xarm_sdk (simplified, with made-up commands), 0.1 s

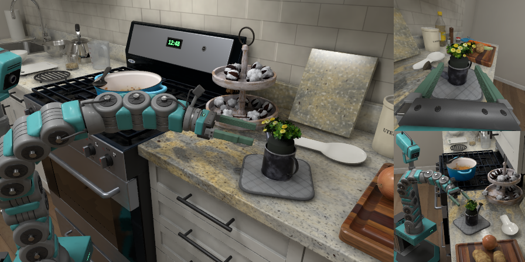R 699 -52 1036, 95 -28 -15, -29 -96 0, 77. Camera 527 -762 1405, 4 89 -45, 100 -5 0
arm.set_servo_cartesian([699.2, -51.9, 1035.7, 179.0, -81.4, -15.7])
arm.set_gripper_position(820)

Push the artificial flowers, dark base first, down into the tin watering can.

arm.set_servo_cartesian([699.4, -52.7, 1035.4, 179.5, -81.2, -16.1])
